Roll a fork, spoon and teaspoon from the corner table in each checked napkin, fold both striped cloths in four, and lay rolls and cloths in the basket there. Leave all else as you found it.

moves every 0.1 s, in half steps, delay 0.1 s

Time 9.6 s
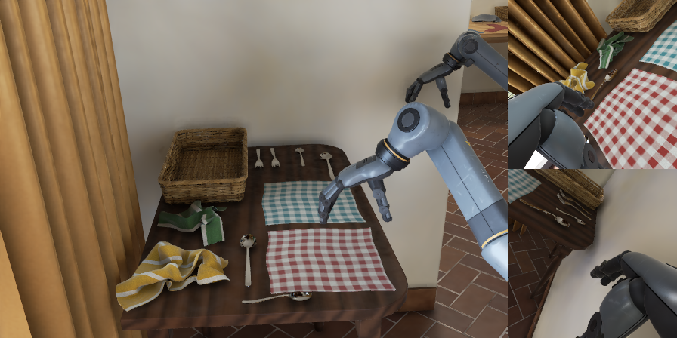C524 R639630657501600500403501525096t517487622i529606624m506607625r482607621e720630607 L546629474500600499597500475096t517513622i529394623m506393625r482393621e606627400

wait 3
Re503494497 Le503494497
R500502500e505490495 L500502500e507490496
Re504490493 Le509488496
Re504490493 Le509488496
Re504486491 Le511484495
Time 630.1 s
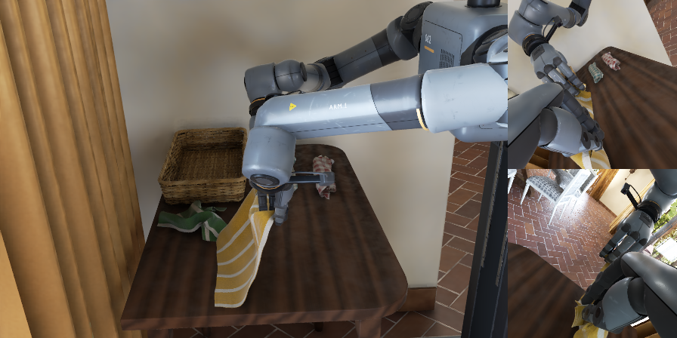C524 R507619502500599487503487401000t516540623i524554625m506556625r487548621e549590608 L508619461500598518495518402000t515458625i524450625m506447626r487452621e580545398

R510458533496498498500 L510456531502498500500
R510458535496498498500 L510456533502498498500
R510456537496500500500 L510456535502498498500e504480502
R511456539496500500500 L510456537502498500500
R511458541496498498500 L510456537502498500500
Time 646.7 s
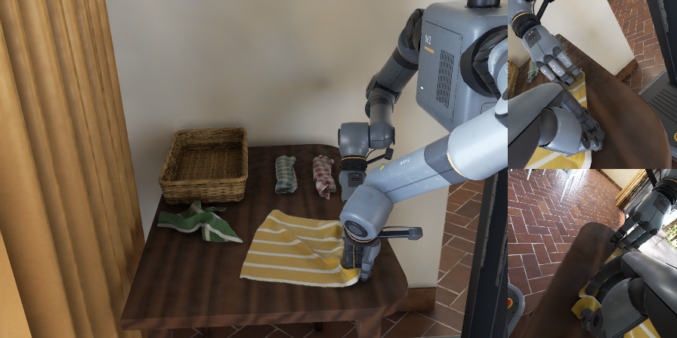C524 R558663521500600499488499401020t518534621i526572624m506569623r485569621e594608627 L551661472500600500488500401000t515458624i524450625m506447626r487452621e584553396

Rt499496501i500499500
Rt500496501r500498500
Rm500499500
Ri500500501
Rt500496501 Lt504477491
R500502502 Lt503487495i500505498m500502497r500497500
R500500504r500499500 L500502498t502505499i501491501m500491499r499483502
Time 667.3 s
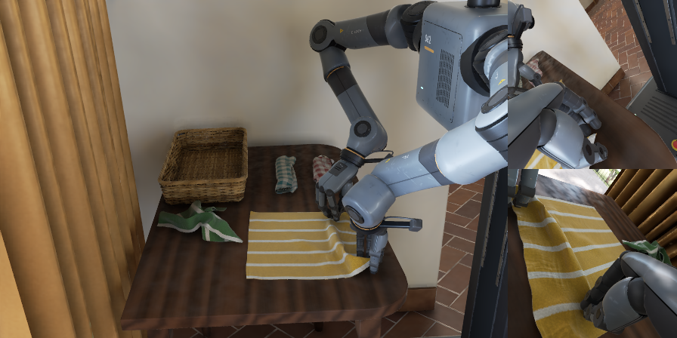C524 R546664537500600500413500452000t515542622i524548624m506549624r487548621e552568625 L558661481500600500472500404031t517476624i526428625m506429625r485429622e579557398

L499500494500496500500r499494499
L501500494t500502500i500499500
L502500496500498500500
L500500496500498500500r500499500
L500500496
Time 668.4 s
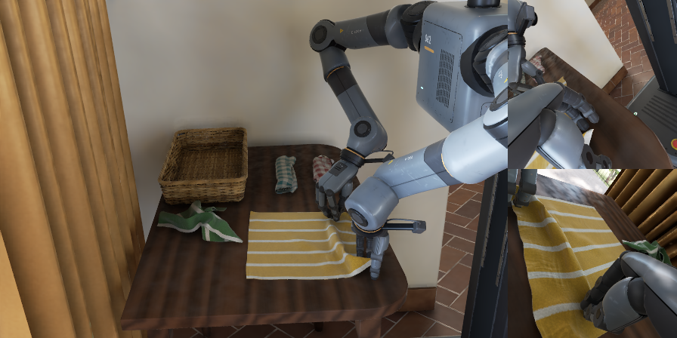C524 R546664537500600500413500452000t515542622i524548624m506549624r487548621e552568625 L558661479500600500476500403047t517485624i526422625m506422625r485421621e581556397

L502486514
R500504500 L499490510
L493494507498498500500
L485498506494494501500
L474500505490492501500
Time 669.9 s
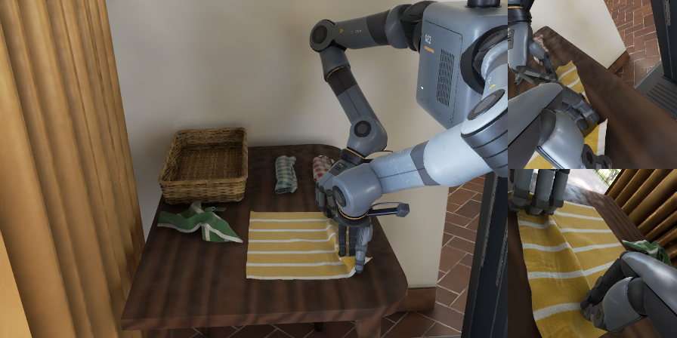C524 R546664537500600500413500451000t515542622i524548624m506548624r487548621e552568625 L550661483498599488484488402047t517485624i526422625m506422625r485421621e576560399

hold
hold
L505500493
L511500487
L513500486
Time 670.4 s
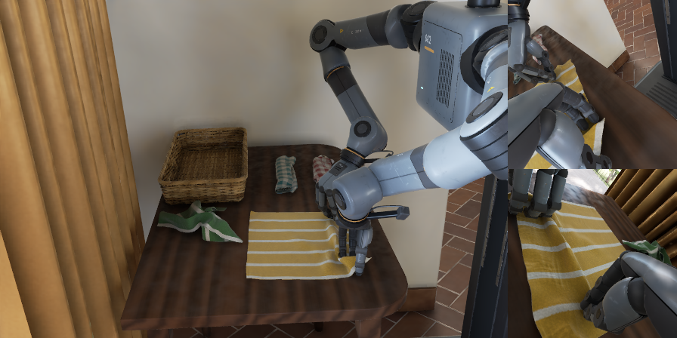C524 R546664537500600500413500451000t515542622i524548624m506548624r487548621e552568625 L550662483498599488484488402047t517485624i526422625m506422624r485421621e576561399

L511500487
L508500485
L510500485
L510500485
L509500487
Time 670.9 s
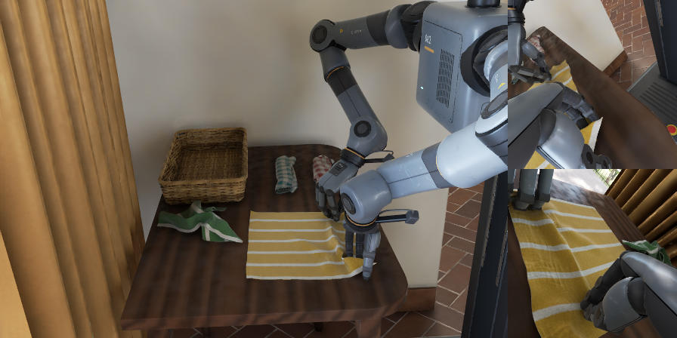C524 R546664537500600500413500451000t515542622i524548624m506548624r487548621e552568625 L553662479498599488484488402047t517485624i526422625m506422625r485421621e580558397

L508502485
L510502485
L508500485
L508500485
L508500485
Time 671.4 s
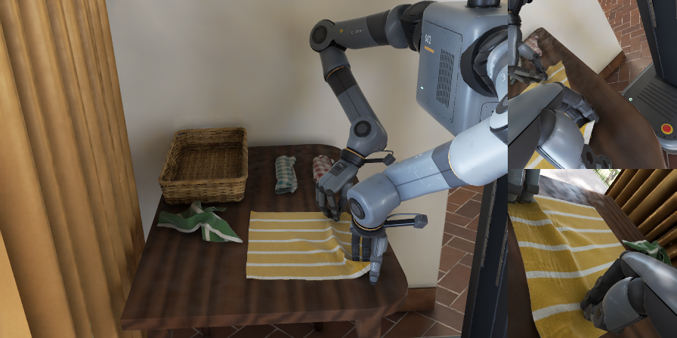C524 R546664537500600500413500451000t515542622i524548624m506548624r487548621e552568625 L556662475498599488484488402047t517485624i526422625m506421625r485421621e583556396

L506500485
L506500483
L506500483
L506500483
L508500485
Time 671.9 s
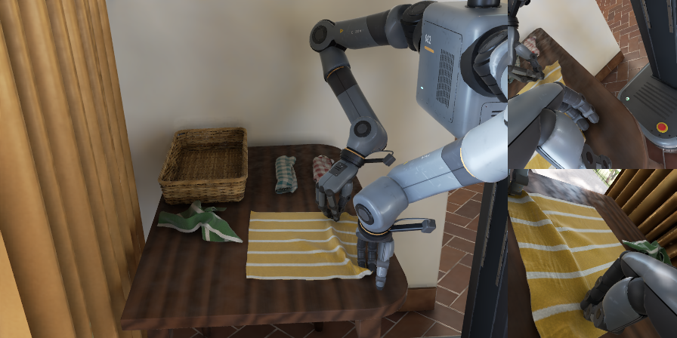C524 R546664537500600500413500451000t515542622i524548624m506548624r487548621e552568625 L558662470498599488484488402047t517485624i526422625m506422625r485421621e587553395

L508500485
L506500483
L506500483
L506500483
L504500483
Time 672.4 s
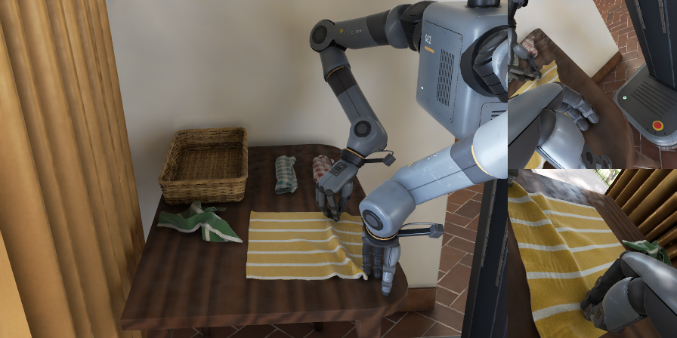C524 R546664537500600500413500451000t515542622i524548624m506548624r487548621e552568625 L560662466498599488484488402047t517485624i526422625m506422625r485421621e590551394

L502500484
L498498482
L494496481
L492490479
L489482477
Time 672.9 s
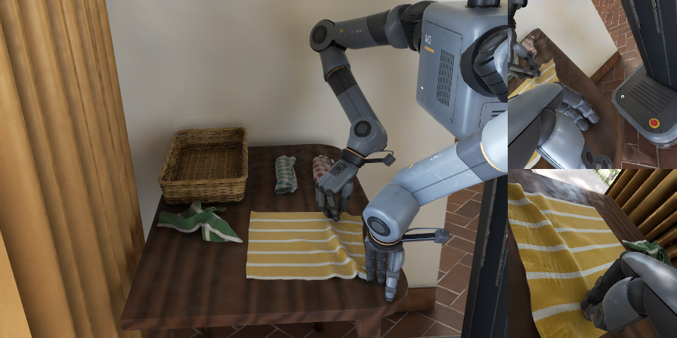C524 R546664537500600500413500451000t515542622i524548624m506548624r487548621e552568625 L560661461498599488484488402047t517485624i526422625m506422625r485421621e593548394

L490480483498498502500
L491480489500496502500
L489482495502488500500
L488484499504476500500
L486486504506470501500
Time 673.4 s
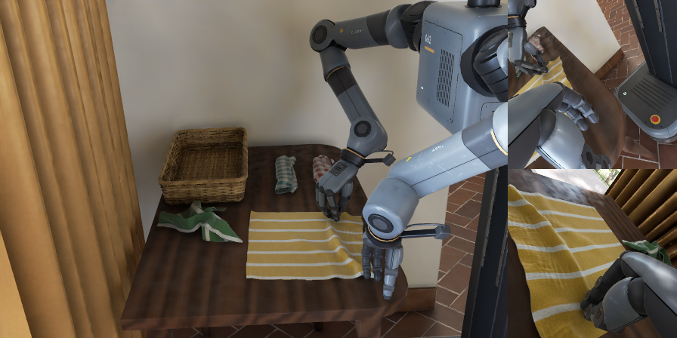C524 R546664537500600500413500451000t515542622i524548624m506548624r487548621e552568625 L558656457498599488489488401047t517485624i526422625m506422625r485421621e597544394

L484486504506470501500e504478504
L478486505506470501500e493476507
L472486505506470501500e496480504
L473488507506470499500e498488502
L471488507504470500500e500492500
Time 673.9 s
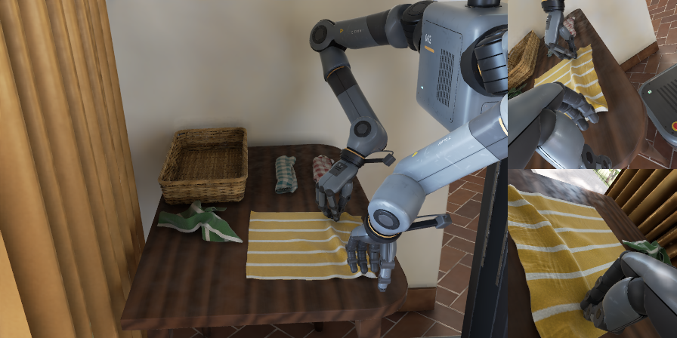C524 R546664537500600500413500451000t515542622i524548624m506548624r487548621e552568625 L552652459500600494520494402047t517485624i526422625m506422625r485421621e598538395

L469488510504470502500
L465488512506470501500
L463488514506470501500
L465490514506472501500
L479494510504482502500
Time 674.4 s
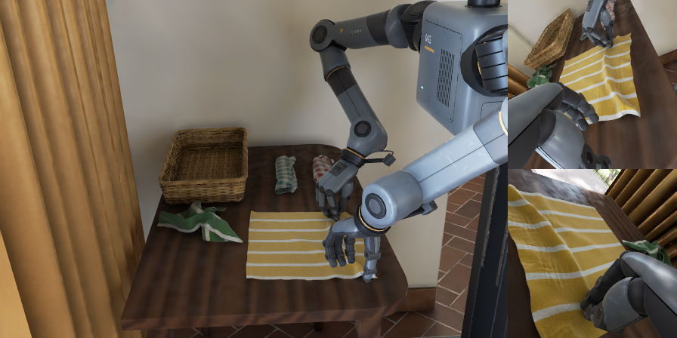C524 R546664537500600500413500451000t515542622i524548624m506548624r487548621e552568625 L543649461500600498545498411047t517485624i526422625m506422625r485421621e598539395

hold
hold
hold
R500498500t504513495i499492497m500498499r500502500 L493500505500488500500t500499500i500501500m500501500r500505500
R500492500t503499499i501507501m500508501r499507500 L485502514500476498500t500494500i500503500
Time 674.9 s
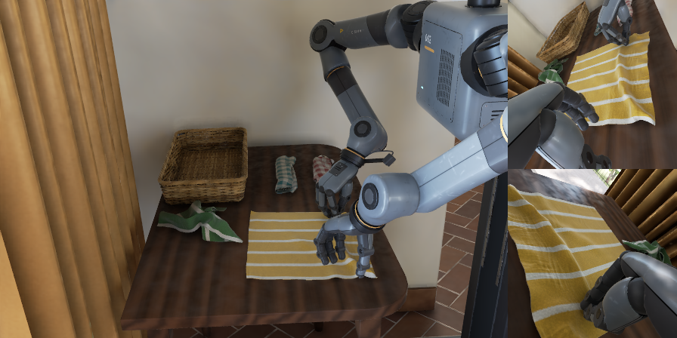C524 R546664537500600500413500451000t515542622i524548624m506548624r487548621e552568625 L540648463500600500552500414047t517485624i526422625m506422625r485421621e598541394

R500486500t502483501i502518501m500518501r498522500 L486504518500472498500t500497500m500502500r500501500
R500484500t501478502i502522501m500522501r498523500 L482502516500472500500t500496500r500501500
R500486500t500482501i502519499m500515500 L482504516502472500500t501490498i499507499m500504499
R500486500i501511499m500509500 L484504516502472500500t500499500i500502500m500501500
R496486500500508502500 L484506516500472500500t500493499i500505499m500503500
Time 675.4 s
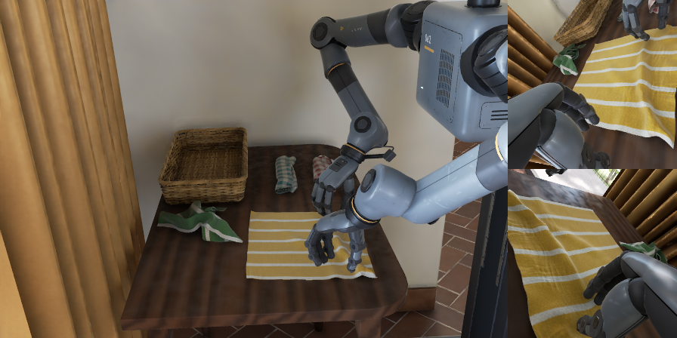C524 R546660537500600500412500452030t517523624i526569625m506570625r485572621e552566626 L536649467501600500572499430037t517479623i526426625m506424624r485425621e596548393

R492486503500516500500m500502500r500501500 L484506516500470502500t499504500i500498500m500501500
R485484508500520500500 L484506516500470502500t500503500m500501500
R475482513500524500500e498490498 L486506516500472500500
R468484516500524500500 L486508516500472500500
R462486516500524500500 L486510516500472500500e475532507
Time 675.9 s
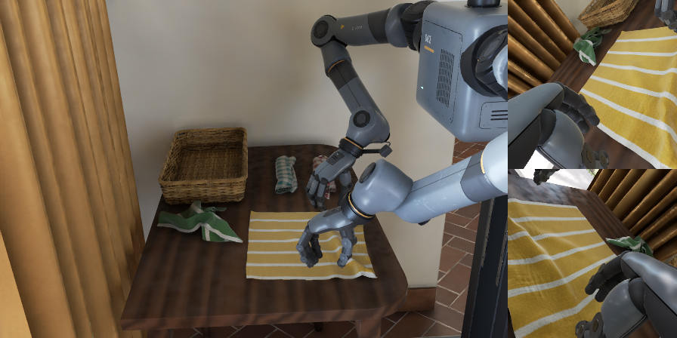C524 R543656539500600500406500465037t516520623i526573625m506574625r485574621e553565626 L531651471500600500588500453036t517479623i526427624m506426624r485426621e593556394

R463490514500524500500 L486510516498472500500e469530510
R465494514500524500500 L486512518498472500500e471538511
R465502512500526502500 L488516517500472502500
R469512510500526502500 L488520516500472502500
R469522508500524502500 L487520514500472502500
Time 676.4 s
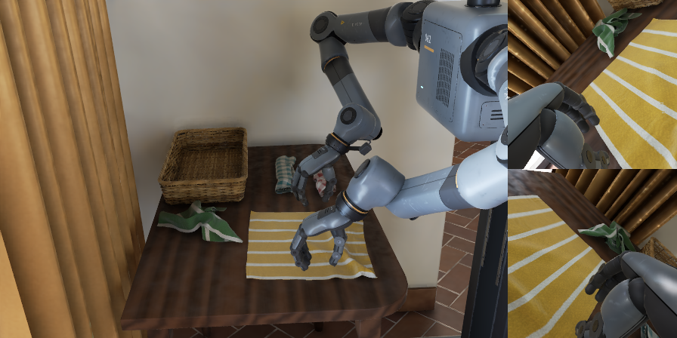C524 R533654543500600500401500488037t516520623i526573625m506574625r485574621e552564626 L528654475500600500598500478036t517479623i526427624m506426624r485426621e586566396

R471528509500522502500 L490520515500474500500
R483518506500514502500 L493514509500484500500
hold
hold
hold
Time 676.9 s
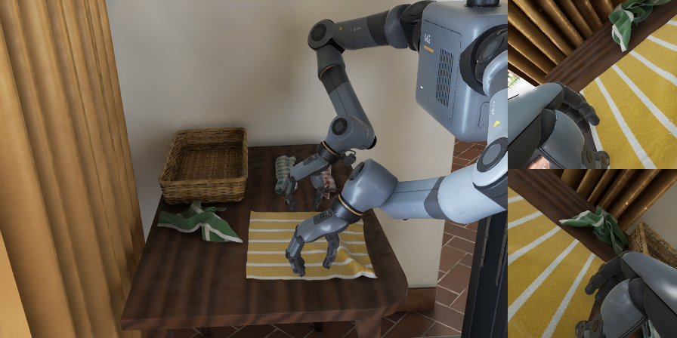C524 R527659545499600500400499504037t516520623i526573625m506574625r485574621e551568624 L525658478499600500600501497036t517479623i526427624m506426624r485426621e582575399

hold
hold
R500510500 L500510500
R502520502 L502520500
R502520502e495506493 L502520500
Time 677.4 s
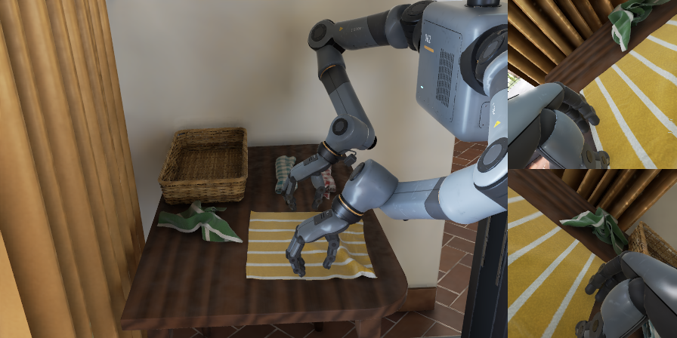C524 R527660545499600500400499504037t516520623i526573625m506574625r485574621e551569623 L525659478499600500600501496036t517479623i526427624m506426624r485426621e582575399

R500516500e495504494 L500516500
R500514500 L500514500
R500512500 L500512502
R502510502 L500510500
R500512502t501500501 L500512500
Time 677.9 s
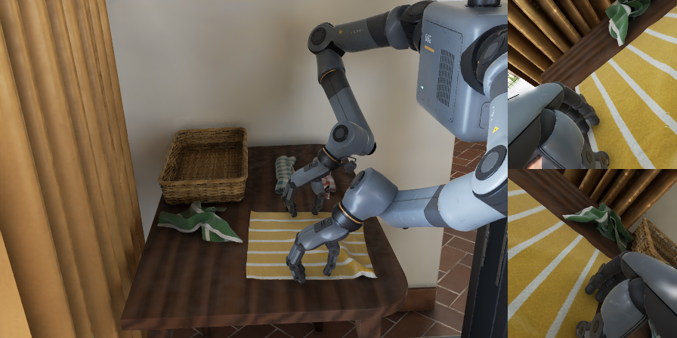C524 R527663545498600500400498504037t516520623i526573625m506574625r485574621e550571622 L525663478499600500600501496037t516480623i526427624m506426624r485426621e582578400

Rt502499501 Lt501501501
hold
R500512502500500500500 Lm500499501
hold
Rt502502501i500497500m500497500r500497500 Lt502498501i500502501m500502501r500503500
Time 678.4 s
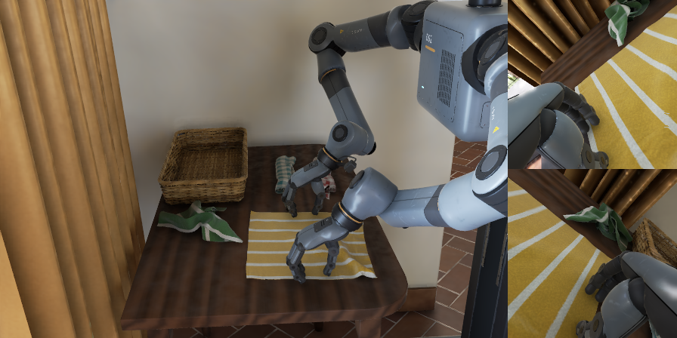C524 R527663545499600500400499503037t516520623i526573625m506574625r485574621e550570622 L525663478499600500600501496036t516480623i526427624m506427624r485426621e581578400

Rt501504500i500495500m500495500r501494500 Lt501496500i500504500m500505500r500505500
Rt501505500i500495500m500495500 Lt501495500i500505500m500505500
Rt501505500i499495500m500495500r501494500 Lt501494500i499506500m500506500r500505500
Ri499495500m500495500r501494500 Li500505500m500505500r500505500
Rt501500500i499495500m500495500r501494500 Lt502500500i499506500m500505500r500505500
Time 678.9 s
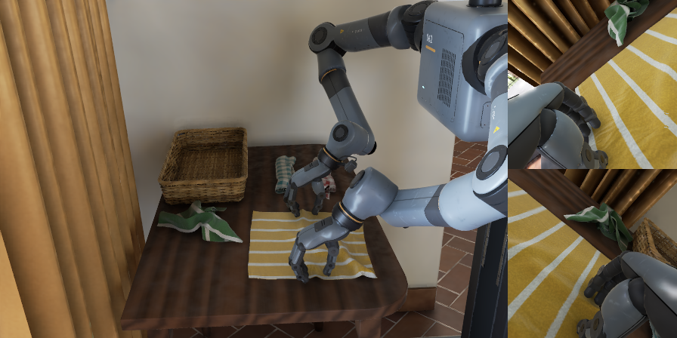C524 R528663544499600500400499503028t515522624i525567625m506567625r486566621e550570622 L526662478499600500600501496029t515478624i525432625m506433625r486432621e581578400

Ri499494500m500494500r501494500 Li499506500m500505500r500505500
Ri499494500m500494500r501494500 Li499506500m500505500r500505500
Ri499494500m500494500r501494500 Li499506500m500505500r500505500
Ri499494500m500494500r501494499 Li499507500m500505500r500505500
Ri499494500m500494500r501494499 Li499507499m500505500r500505500
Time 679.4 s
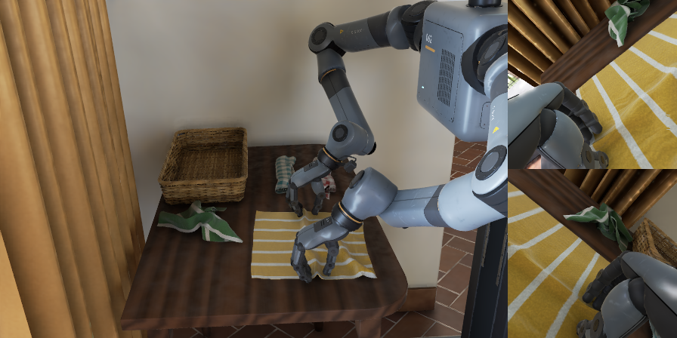C524 R527663544499600500400499503020t515521623i524557625m506557625r487556621e550570622 L525662478499600500600501496021t515479624i524442625m506442625r486441621e582578400

Ri499493500m500494500r500494500 Li499507499m500505500r500505500
Ri499493499m500494500 Li499507499m500505500r500505500
Ri499494499m500494500r500496500 Lm500505500r500505500
Rt502508499m500499499 Li500505499m500505500r500505500
Rt502516497i499493497m500498498 Lt501496500i500502500m500503500r500505500
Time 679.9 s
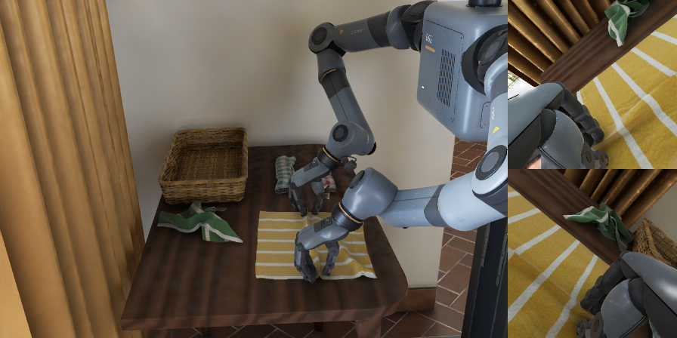C524 R527663545499600500400499503011t515521623i524548624m506549625r487549621e550571622 L525663478499600500600501496012t516479623i524450624m506449624r487448621e581578400

Rt503524495i499491496m500496498r500499500 Lt502488499i500503499m500501499
Rt503522495i499492497m500495498 Lt502480496i499507497m500502498
Lt503475494i499510496m500505498r500501500
Rt504519494i499492496m500495498 L498512496
Rt504519495m500494498 Lt503481495i499508497m500504499
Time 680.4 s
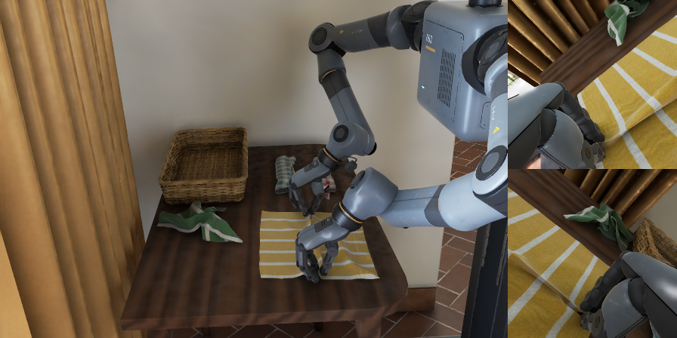C524 R528664544499600500400499503000t515531623i523545623m506548624r487548621e550571622 L526663478499600501600501496000t516469623i523455623m506454623r487452621e582578400

R496512504 Lt503481494m500504498
Lt503480494m500505498
Rt504519494m500494497
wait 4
L497512494
hold
hold
R498512504
R498510504 L497510494
L497508494
R498508504
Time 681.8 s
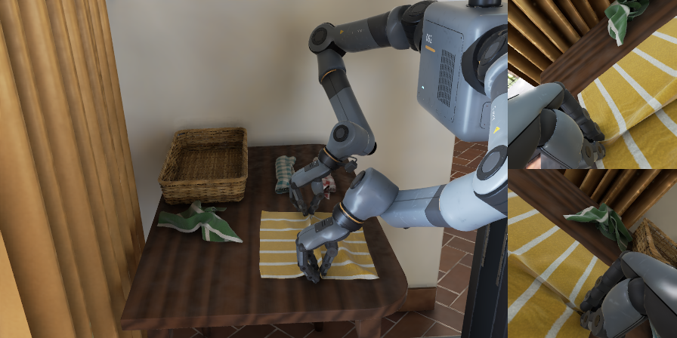C524 R527663545499600500400499503000t515531623i523545623m506547624r487548621e550571622 L526663478499600501600501496000t516469623i523455623m506455624r487452621e582578400

R498506504 L498506496
R498504504 L498504496
L498502496
R498502504 L498500498
L500500498
R500502502 Le494496503
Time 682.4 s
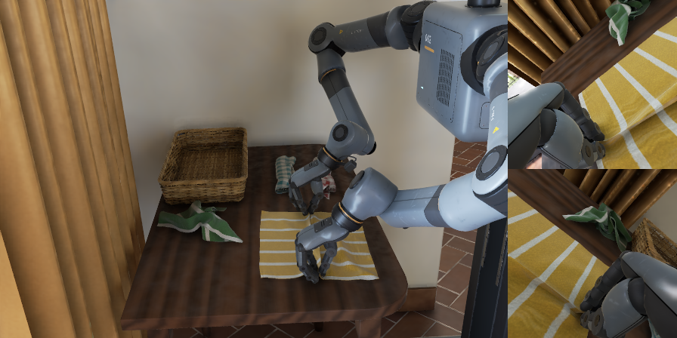C524 R527663545499600500400499504000t515533623i523545623m506546624r487548621e551570623 L525663478499600500600501497000t516468623i523455623m506455624r487452621e582578400

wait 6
L500502500
hold
hold
R500494502 L500492498
R500484500 L500484500
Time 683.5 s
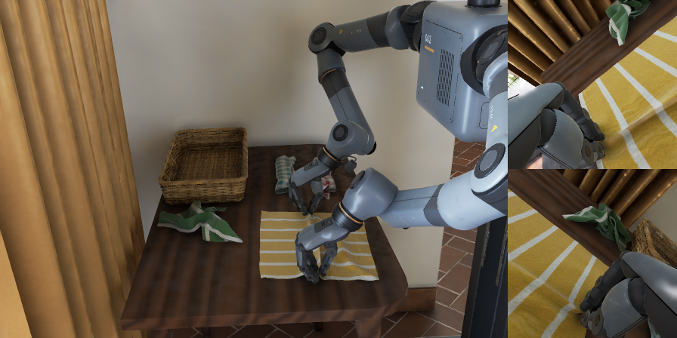C524 R527663545499600500400499504000t515533623i523545623m506546624r487548621e551570623 L525663478499600500600501496000t516468623i523455623m506455624r487452621e581577400

R500480500 L500480500
R500480500 L500480500
R500478500500500498500 L502480500
R498478500e498480504 L502480500500500498500
R500478500e498482502 L500480502
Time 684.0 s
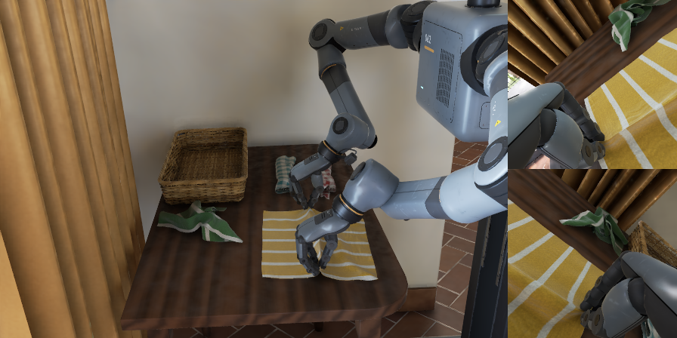C524 R527658545499600500400499504000t515533623i523545623m506546624r487548621e551568624 L526658478499600500600501496000t516468623i523455623m506455624r487452621e582574399

R500482500e498486500 L500480500
R500488498e500494502
Re500498502
L500500500
hold
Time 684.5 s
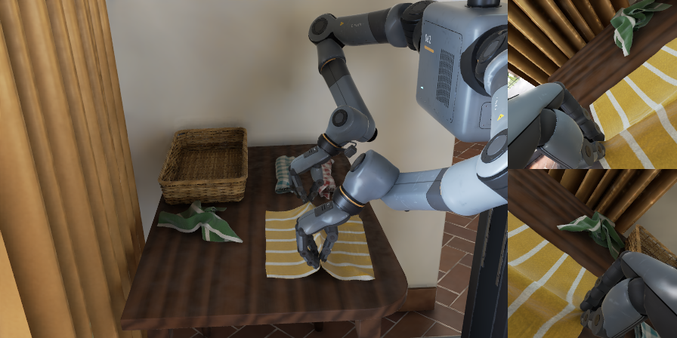C524 R527654545500600500400500504000t515533623i523546623m506546624r487548621e551565625 L526654478500600500600500496000t516468623i523455623m506455624r487452621e582572398

hold
hold
R500496500 L500496500
R500486500e500484500 L500486500e496484500
R500470502e500470502 L500470500e498468502
R500456502e502458502 L500458500e500460500
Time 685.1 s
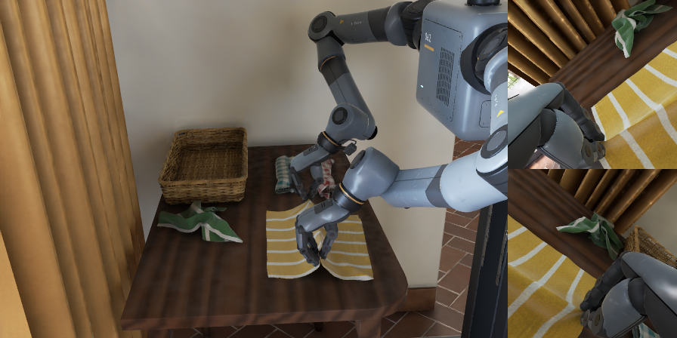C524 R527652545500600500400500504000t515533623i523546623m506546624r487548621e551563625 L526651478500600500600500496000t516468623i523455623m506455624r487452621e582570398

R500450500e502456504 L502452500e500456500
R500456500e502460502 L502454500e500458500
R500462500e500460500 L500460500e500462500
R500464500e500462500 L498464500e498464500
R500466500e500466500 L500466500e498466502
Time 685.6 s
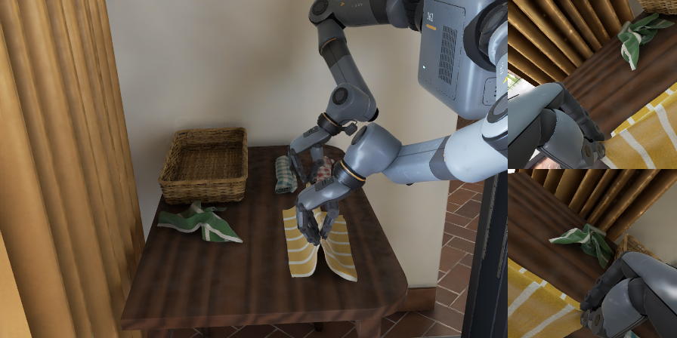C524 R527640545500600500400500504000t515533623i523546623m506546624r487548621e551552625 L526639478500600500600500496000t516468623i523455623m506455624r487452621e582559398

R500464500e500464500 L500464500e500466500
R502466500e500466500 L500466500e500468500
R500468500e500468500 L500468500e500468500
R500470500e500468500 L500470500e500468502
R500476500e498468496 L500476500e498470502
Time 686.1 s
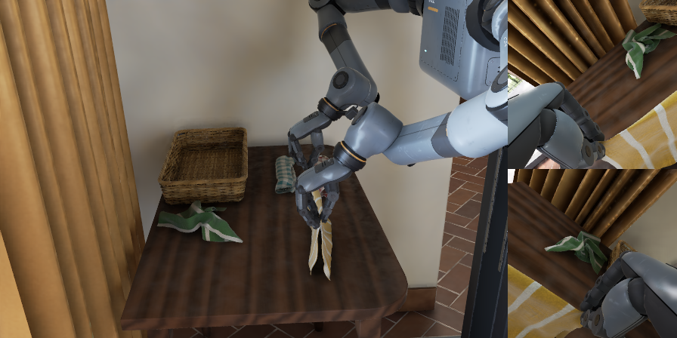C524 R527630545500600500400500504000t515533623i523546623m506546624r487548621e551542625 L526630478500600500600500496000t516468623i523455623m506455624r487452621e582550398

R500488500 Le498482502
hold
hold
hold
hold
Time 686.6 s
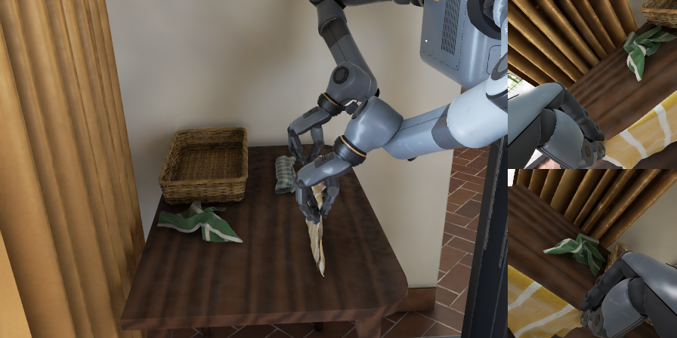C524 R527628545500600500400500504000t515533623i523546623m506546624r487548621e551538625 L526628478500600500600500496000t516468623i523455623m506455624r487452621e582546399

hold
hold
hold
hold
hold
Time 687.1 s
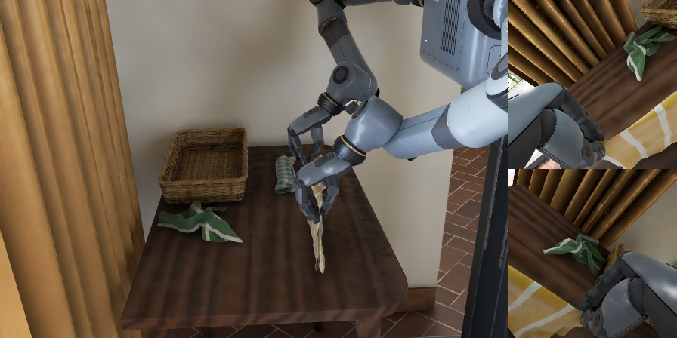C524 R527628545500600500400500504000t515533623i523546623m506546624r487548621e551538625 L526628478500600500600500496000t516468623i523455623m506455624r487452621e582546399

hold
hold
hold
hold
hold
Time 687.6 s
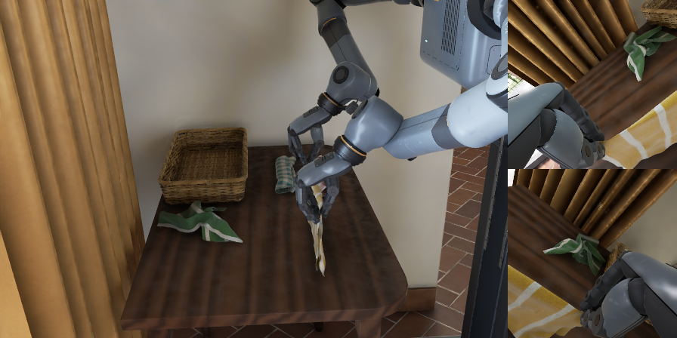C524 R527628545500600500400500504000t515533623i523546623m506546624r487548621e551538625 L526628478500600500600500496000t516468623i523455623m506455624r487452621e582546399

hold
hold
hold
hold
hold
hold
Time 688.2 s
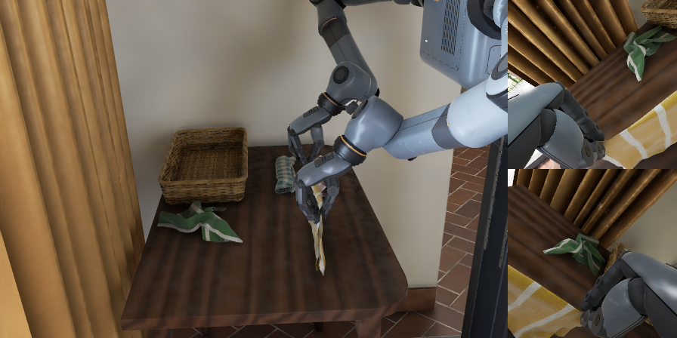C524 R527628545500600500400500504000t515533623i523546623m506546624r487548621e551538625 L526628478500600500600500496000t516468623i523455623m506455624r487452621e582546399

hold
hold
R484502500500498498500 L486504498500498498500
R466504500500496496500 L470508497499496494500
R458506501499496494500 L462512498499494494500
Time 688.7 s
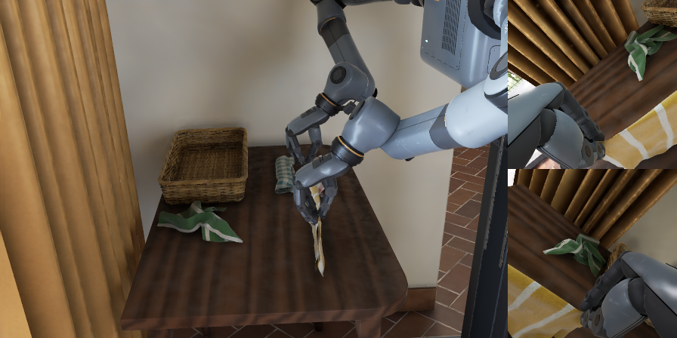C524 R525628545501600500400501503000t515533623i523545623m506546624r487548621e551538625 L524628478501600500600499497000t516468623i523455623m506455624r487452621e581546399

R460510503499496494500 L464514498499494494500
R464512500500494496500 L466514500499496494500
R468512500500494496500t503518494 L470514499499498494500
R468514500501498494500 L471518497499498494500
R466516500501500494500 L470520497499498494500
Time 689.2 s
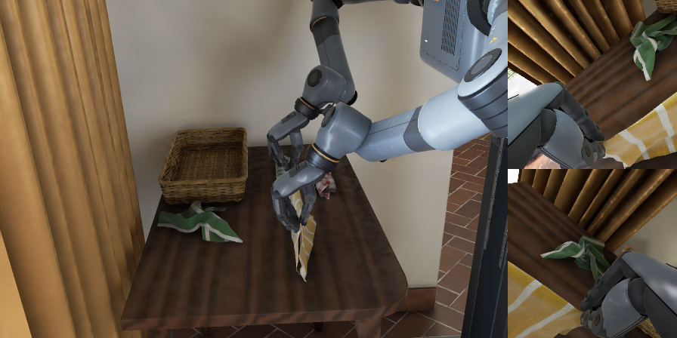C524 R515632545506600500400506498000t515533623i523546623m506546624r487548621e549536623 L515633478508600500600492501000t516468623i523454623m506455624r487452621e575548402

R466520500499500494500e486498483 L470522497501500494500
R468524500499500492500 L470524499501500494500
R472526501501500492500 L472526499499500494500
R472526501501500492500 L474526501499500492500
R472528499499500492500 L476526499499500492500e476502517
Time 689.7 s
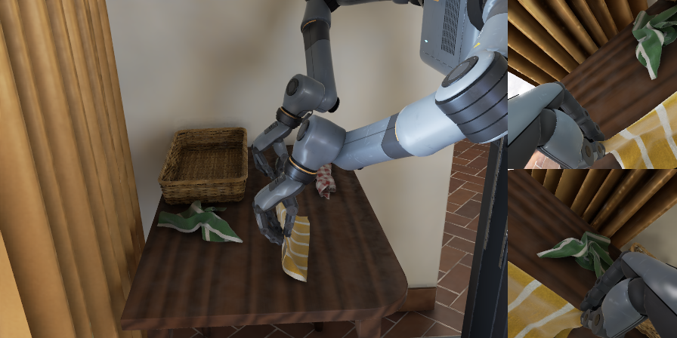C524 R506639545514599501401514498000t515533623i523546623m506546624r487548621e545537618 L506640478515599500599485502000t516468623i523454623m506455624r487452621e568552408

R474528499499500492500 L476526499499500492500
R476530501501500492500 L476526499501500492500
R476530501501500490500 L476528499501500490500
R476530501499500490500 L476528499501500490500
R476530501499500490500 L478530499499500490500
